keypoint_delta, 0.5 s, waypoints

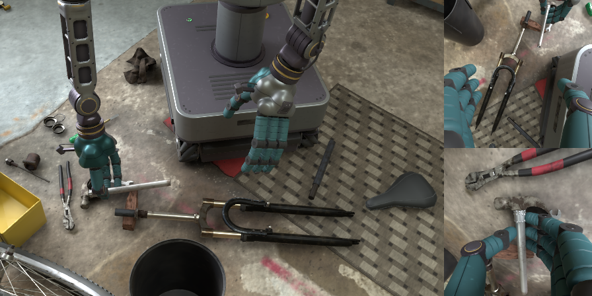R -302 1364 945, 10 96 -25, -3 26 97, 16, tips 0 -17 231, 37 26 234, 0 28 235, -37 30 234. L 135 1043 926, -35 93 -13, -36 0 93, 191, tips 0 111 232, 37 -108 235, 0 -108 235, -37 -108 235. Camera 1402, 5 76 65, 100 -7 0

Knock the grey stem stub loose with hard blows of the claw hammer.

R502464498501504513502496485t500516493i500490497m500491497r500490497 L550453498485474478426482526t500487500i500521500m500521500r500521500
